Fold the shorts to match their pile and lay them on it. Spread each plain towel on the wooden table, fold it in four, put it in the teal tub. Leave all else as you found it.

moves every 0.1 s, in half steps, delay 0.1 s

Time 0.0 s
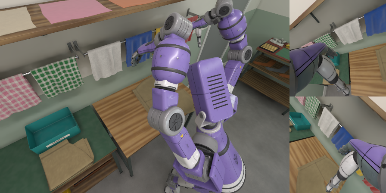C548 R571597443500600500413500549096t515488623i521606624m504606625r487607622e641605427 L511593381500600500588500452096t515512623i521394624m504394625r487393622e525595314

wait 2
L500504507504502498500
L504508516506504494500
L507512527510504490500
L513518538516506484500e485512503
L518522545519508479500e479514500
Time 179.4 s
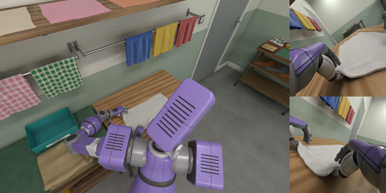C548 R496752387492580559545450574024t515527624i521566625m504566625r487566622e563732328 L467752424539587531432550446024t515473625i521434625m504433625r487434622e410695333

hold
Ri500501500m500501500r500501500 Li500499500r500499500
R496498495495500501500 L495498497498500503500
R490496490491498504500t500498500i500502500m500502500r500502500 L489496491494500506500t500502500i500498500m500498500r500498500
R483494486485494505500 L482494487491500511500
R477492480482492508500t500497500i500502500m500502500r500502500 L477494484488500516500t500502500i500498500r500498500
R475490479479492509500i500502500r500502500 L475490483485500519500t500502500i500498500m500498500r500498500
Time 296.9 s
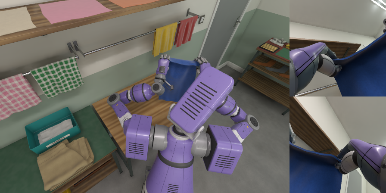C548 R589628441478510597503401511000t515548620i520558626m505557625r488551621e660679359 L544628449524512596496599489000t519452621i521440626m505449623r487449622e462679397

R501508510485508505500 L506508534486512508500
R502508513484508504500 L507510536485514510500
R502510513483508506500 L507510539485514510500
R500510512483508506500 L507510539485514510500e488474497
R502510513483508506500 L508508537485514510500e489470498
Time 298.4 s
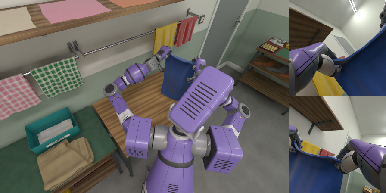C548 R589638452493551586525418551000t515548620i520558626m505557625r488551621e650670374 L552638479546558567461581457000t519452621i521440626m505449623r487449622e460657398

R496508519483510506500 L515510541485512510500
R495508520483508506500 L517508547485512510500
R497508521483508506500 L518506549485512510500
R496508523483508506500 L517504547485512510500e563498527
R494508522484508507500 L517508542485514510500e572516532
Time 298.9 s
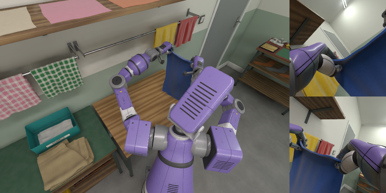C548 R588641457496565576535429562000t515548620i520559626m505557625r488551621e643667380 L557640491547571553448571452000t519452621i521440626m505450623r487449622e470643402

R496510519484508507500e477486516 L516514537485514510500
R497510512485508505500e481484512 L513512529486512508500
R494516503488506505500 L505516512489510507500
R490526497491504504500 L493526500493508505500
R477532484495502501500 L477530489498502503500
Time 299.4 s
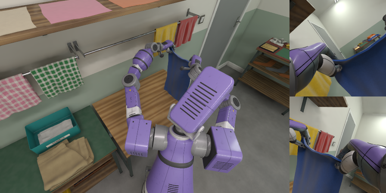C548 R587645460497574567543440568000t515548620i520559626m505557625r488551621e637665385 L560645497547580537437560451000t520452621i521440626m505450622r487449622e488645408

R466540475 L465540477499500502500
R462540473 L461544475
R466542475 L466542475
R469542477 L469542477
R469542477e489516503 L469542477499500502500
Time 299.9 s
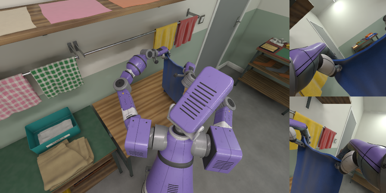C548 R578656454497575566543441568000t515548620i520559626m505557625r488551621e633670386 L552656491547581536436559450000t520452621i521440626m505450622r487449622e475652405

R469540477497500501500 L469542477
R469540477 L467542476
R471542478 L468542479
R469542477 L468544479
R471542478 L471540478e467516481
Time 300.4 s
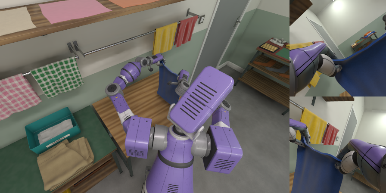C548 R570667448497576565543442569000t515548620i520559626m505557625r488551621e629676387 L543667485546581536436559450000t520452621i521440626m505450622r487449622e462658400

R471542478 L471542478497500501500e468512479
R471544478 L470544480
R471542478497500501500 L470544480499502502500
R469542477 L469542477
R471542478e480518502 L471540478499500502500
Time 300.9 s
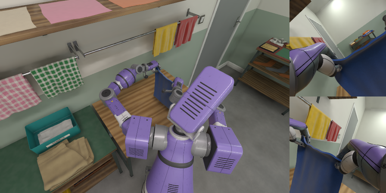C548 R562679442497576565544443570000t515548620i520559626m505557625r488551621e624683387 L535679479545582536435558450000t520452621i521440626m505450622r487449622e453663394

R471544478e481518501 L470542480
R471542478e478522499 L470544480
R471542478499500502500e476524498 L471542478
R471542478e473534494 L471544478
R471542478e465554484 L471542478497500501500
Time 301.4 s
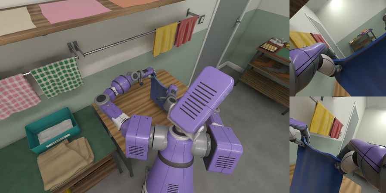C548 R554691436496576564544443570000t515548620i520559626m505557625r488551621e618689387 L527691473545582535435557450000t520452621i521440626m505450622r487449622e446668387

R471542478e464560479 L470542480
R473538479e470548480 L473538482
R476536481498500499500e475536483 L477534484
R481528485e482526487 L482526487
R487520490499500502500e489518491 L487520490
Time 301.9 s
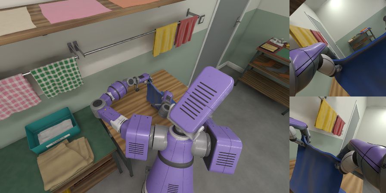C548 R546701431496577564544444570000t515548620i520559626m505557625r488551621e609702383 L519701468545583535435556449000t520452621i521440626m505450622r487449622e441673380

R494510494 L491510495
hold
hold
hold
hold
